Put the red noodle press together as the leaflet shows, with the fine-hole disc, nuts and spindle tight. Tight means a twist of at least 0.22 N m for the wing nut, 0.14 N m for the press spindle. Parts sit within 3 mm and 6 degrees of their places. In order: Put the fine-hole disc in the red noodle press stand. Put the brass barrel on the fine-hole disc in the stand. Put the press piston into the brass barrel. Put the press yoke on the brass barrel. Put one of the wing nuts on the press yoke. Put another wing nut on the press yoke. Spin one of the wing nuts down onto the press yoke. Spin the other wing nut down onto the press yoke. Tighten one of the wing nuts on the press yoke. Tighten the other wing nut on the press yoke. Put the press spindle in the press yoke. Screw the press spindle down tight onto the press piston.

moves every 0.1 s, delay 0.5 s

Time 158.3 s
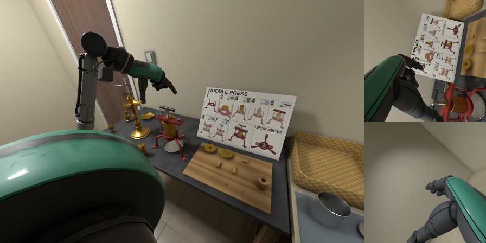C533 R635534191513488598596479485096t515488623i521606624m504606625r487607622l472604602e549608167 L476541361505593537403514479072t515512623i515395624m507456574r490460566l479461559e418572317 E552529

hold
hold
hold
hold
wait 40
done
